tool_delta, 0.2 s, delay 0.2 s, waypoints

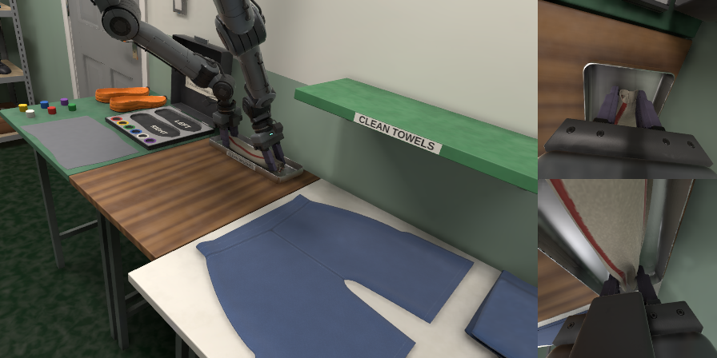R 97 578 1127, 44 89 -16, 67 -20 71, 32. L -71 582 1287, 15 98 15, 67 -21 71, 32. Base. Camera 1426, 6 49 87, 99 -12 0

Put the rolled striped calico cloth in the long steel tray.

R494484438500500500518 L503486437501500499518 B500500500
